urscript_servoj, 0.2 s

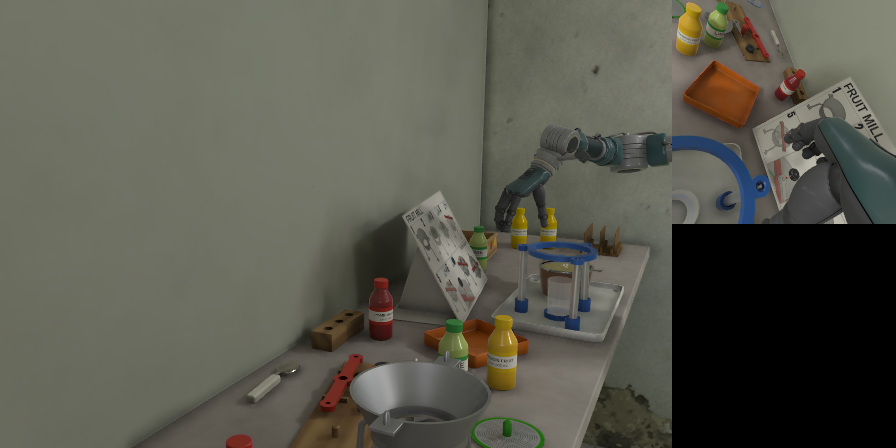R joints 78 9 -76 82 64 -65 21, 576 178 217, 0 0 -100, 63 78 0, 96, tips 15 -11 123, 21 104 124, 4 104 126, -13 99 123, -28 90 108. Torso joints 733. Base. Camera 218 1755 540, 48 -86 -20, -88 -48 -1
servoj([1.3665, 0.1632, -1.3227, 1.4306, 1.1223, -1.1419, 0.3584])
rq_move(0)
set_thumb([0.015, -0.011, 0.123])
set_index([0.021, 0.104, 0.124])
set_middle([0.004, 0.104, 0.126])
set_ring([-0.013, 0.099, 0.123])
set_little([-0.028, 0.090, 0.108])
set_torso([0.733])
set_base([0.000, 0.000, 0.0000])

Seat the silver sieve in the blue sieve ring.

rq_move(1)
set_thumb([0.015, -0.013, 0.123])
set_index([0.021, 0.105, 0.124])
set_middle([0.004, 0.106, 0.125])
set_ring([-0.013, 0.106, 0.122])
set_little([-0.027, 0.100, 0.105])
set_base([0.000, 0.000, 0.0001])
